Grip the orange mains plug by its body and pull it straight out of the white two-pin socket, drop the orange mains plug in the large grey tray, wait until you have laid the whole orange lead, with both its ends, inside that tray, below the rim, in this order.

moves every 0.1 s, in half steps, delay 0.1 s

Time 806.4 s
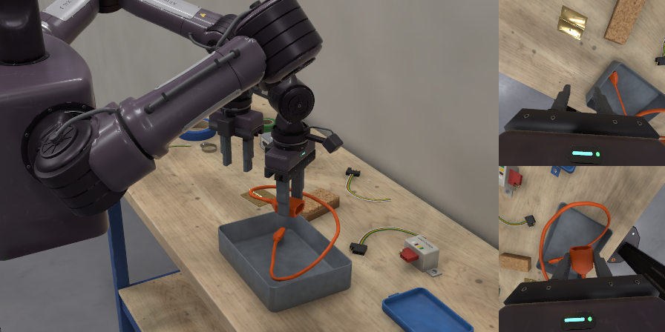C526 R512674554500600500449500414042e505572485 L485676611501600500581500442044e417583630

R465530551 L438472558
R470534547 L452478546
R474538542 L467486529
R480542537 L484492512
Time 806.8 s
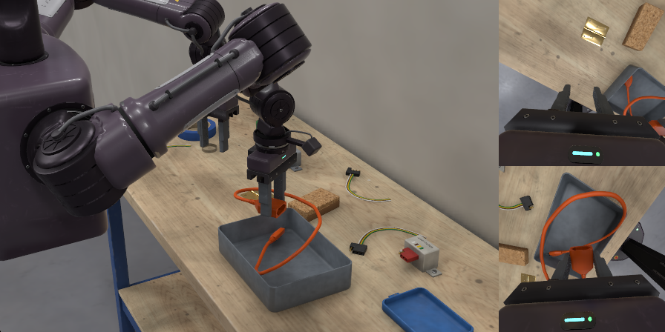C526 R505682565500600499449499414042e502578497 L474672622500600500581500442044e404583634

R487546530 L496496501
R495546514
R502546499
R511542484
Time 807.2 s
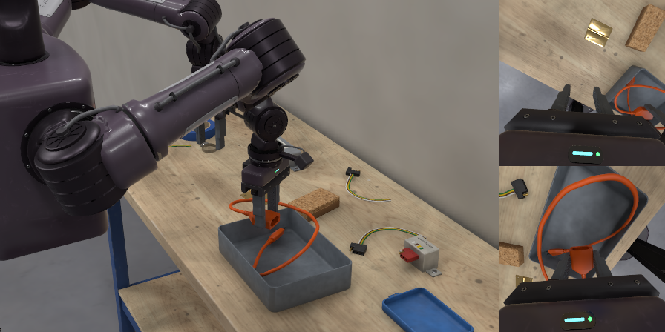C526 R504692569500600499449500414042e502585503 L474672622500600500581500442044e403583634

R514538475
R518530467
R519524461
R520522463
